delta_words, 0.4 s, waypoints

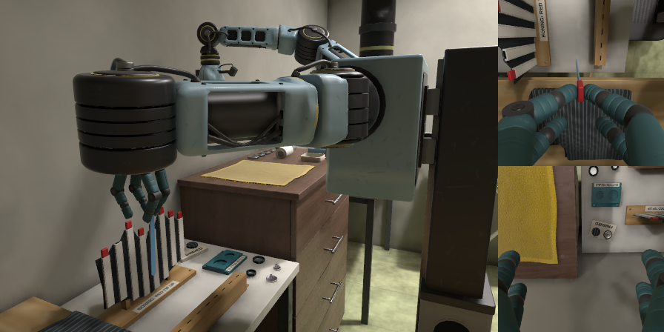R -115 56 1124, 0 100 0, -46 0 -89, 112, tips 19 -66 131, 19 66 131, -19 66 131, -19 -66 131. L -201 216 640, 0 100 0, 89 0 -46, 3, tips 19 9 132, 19 -10 131, -19 -23 131, -19 23 131. Base. Camera 449, 0 21 98, 100 2 0

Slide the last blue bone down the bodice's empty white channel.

R away 1 tipaway 0 L left 95 up 49 away 69 tipaway 0 close 3t500497499i500504498m500500500r500501500 B500500500
